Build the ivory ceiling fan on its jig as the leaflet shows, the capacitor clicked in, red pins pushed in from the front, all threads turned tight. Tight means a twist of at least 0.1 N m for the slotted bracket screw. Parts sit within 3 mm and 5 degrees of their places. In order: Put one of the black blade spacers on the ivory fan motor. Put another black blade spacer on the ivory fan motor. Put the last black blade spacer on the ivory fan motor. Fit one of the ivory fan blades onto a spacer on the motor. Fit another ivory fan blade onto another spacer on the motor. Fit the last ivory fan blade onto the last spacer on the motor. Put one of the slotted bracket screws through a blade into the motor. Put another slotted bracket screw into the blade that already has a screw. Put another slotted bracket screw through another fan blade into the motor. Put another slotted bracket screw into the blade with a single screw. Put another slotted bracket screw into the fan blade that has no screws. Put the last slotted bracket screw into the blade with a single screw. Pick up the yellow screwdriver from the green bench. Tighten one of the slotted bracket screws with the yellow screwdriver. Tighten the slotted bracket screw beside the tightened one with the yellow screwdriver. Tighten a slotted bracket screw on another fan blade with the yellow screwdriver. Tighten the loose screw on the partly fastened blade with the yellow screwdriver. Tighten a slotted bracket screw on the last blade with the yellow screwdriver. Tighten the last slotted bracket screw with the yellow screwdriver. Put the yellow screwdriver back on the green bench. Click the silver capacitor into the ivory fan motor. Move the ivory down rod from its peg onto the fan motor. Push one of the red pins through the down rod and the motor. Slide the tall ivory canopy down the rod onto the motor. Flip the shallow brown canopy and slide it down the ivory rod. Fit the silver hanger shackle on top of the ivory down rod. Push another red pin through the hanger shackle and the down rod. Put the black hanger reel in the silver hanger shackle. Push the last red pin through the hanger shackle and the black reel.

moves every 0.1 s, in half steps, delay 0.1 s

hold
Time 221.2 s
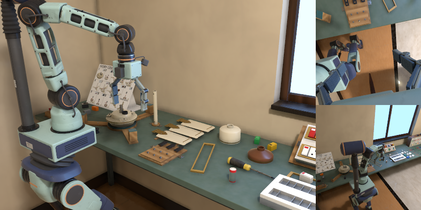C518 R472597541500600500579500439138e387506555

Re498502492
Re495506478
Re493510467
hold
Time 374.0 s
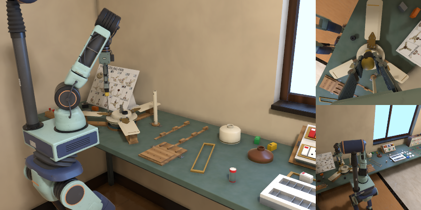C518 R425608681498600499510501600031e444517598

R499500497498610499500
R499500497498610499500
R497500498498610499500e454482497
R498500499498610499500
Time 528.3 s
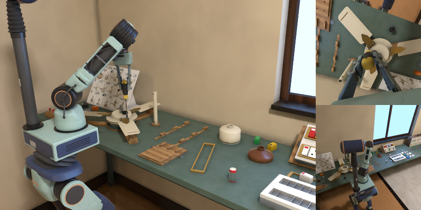C518 R453607664500600498401501516031e466530579

hold
R500504500
R500508500
R500508500500498500500
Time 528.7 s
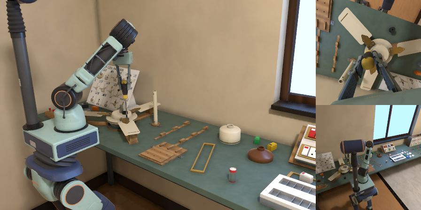C518 R453608664500600498401501517031e466530579

hold
R500504500
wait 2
R500498500
R502494501
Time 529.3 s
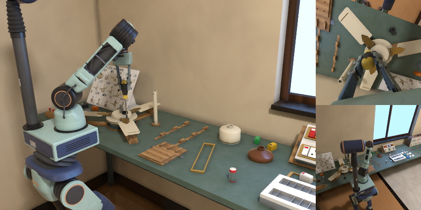C518 R453608664501600498401501516031e466530579

R502494501
hold
R500504500
R500510500
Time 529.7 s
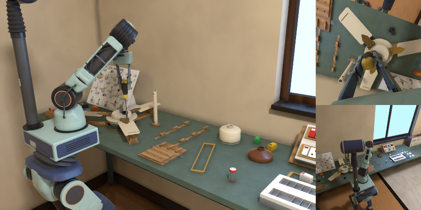C518 R453607664500600498401501516031e466530579

hold
hold
hold
R503500499500548500500
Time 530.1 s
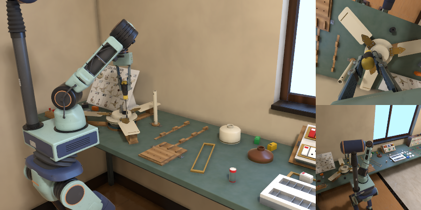C518 R453608664500600498401501516031e466530579

R503502499499594502500
R503502499500610500500
R501502498500610500500
R501502498500610500500e451462502
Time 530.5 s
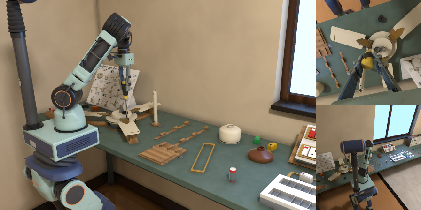C518 R454608664497600498440500580031e456522579

R500502500498612499500
R500502500498610499500
R501502498500610500500
R499502497500610500500
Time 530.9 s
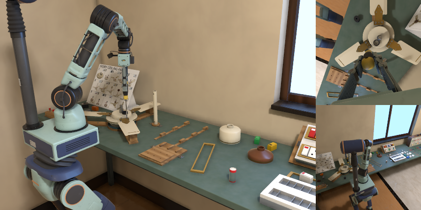C518 R454608664496600501520500598031e444514580

R498502499500612500500
R498502499498610499500
R498502499498610499500
R498502499498612499500
